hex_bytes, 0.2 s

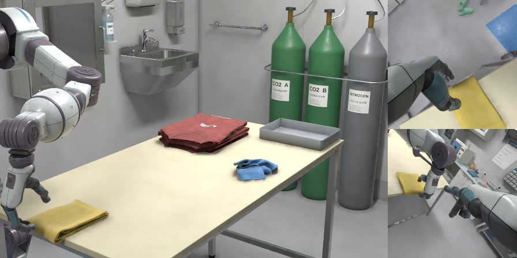R -637 520 1237, 8 100 -1, 100 -8 -2, 0, tips 81 108 103, 24 68 156, 8 54 93. L -447 678 1427, 36 78 50, 46 -62 63, 66, tips 21 -15 153, 30 -101 154, 6 -101 155. Base. Camera 764, 0 29 96, 100 0 0

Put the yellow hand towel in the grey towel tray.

800800800800800800FFF8008008008008008008008008007FD7BF7F27247F2810722800800800800800800800800800800800800
